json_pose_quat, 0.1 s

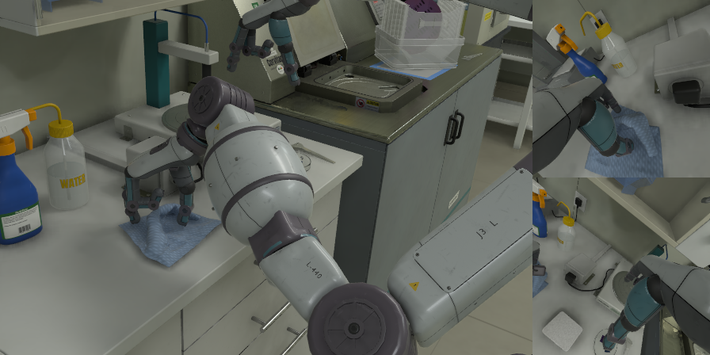R 713 37 233, 0 0 -100, 100 0 0, 85, tips 21 -14 152, 22 129 153, 8 55 93. L 757 331 27, -1 0 -100, -89 -46 1, 42, tips 22 -15 153, 21 -101 154, 9 -54 93. Camera 166 1066 594, 40 -79 -46, -88 -48 5
{"right": {"position": [0.713, 0.037, 0.233], "rotation": [0.000, 0.707, 0.707, 0.000], "gripper": 0.085, "thumb": [0.021, -0.014, 0.152], "index": [0.022, 0.129, 0.153], "middle": [0.008, 0.055, 0.093]}, "left": {"position": [0.757, 0.331, 0.027], "rotation": [0.004, 0.855, -0.519, -0.005], "gripper": 0.042, "thumb": [0.022, -0.015, 0.153], "index": [0.021, -0.101, 0.154], "middle": [0.009, -0.054, 0.093]}}

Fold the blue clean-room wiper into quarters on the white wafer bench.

{"right": {"middle": [0.009, 0.055, 0.094]}, "left": {"position": [0.757, 0.331, 0.018], "rotation": [0.003, 0.855, -0.519, -0.005], "index": [0.021, -0.102, 0.154], "middle": [0.008, -0.054, 0.093]}}
